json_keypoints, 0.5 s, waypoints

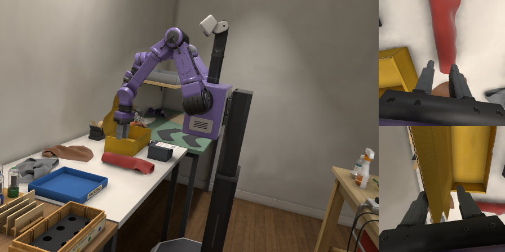R 509 -26 307, 30 5 -95, -94 -13 -31, 56. L 408 194 142, 0 0 -100, 28 96 0, 31. Base. Camera -161 1491 554, 19 -96 -22, -96 -23 17
{"right": {"points": [472.0, -31.4, 421.5, 544.2, -20.5, 319.0, 472.8, -30.7, 295.6]}, "left": {"points": [408.4, 193.4, 261.7, 415.4, 217.9, 141.8, 401.5, 169.4, 141.7]}, "base": [0.0, 0.0, 0.000]}

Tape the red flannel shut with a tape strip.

{"right": {"points": [442.8, -48.2, 463.7, 509.6, -41.0, 356.8, 434.2, -48.0, 337.8]}, "left": {"points": [406.9, 193.9, 262.5, 414.5, 217.7, 142.4, 400.4, 169.2, 142.6]}, "base": [-0.1, 0.0, 0.001]}
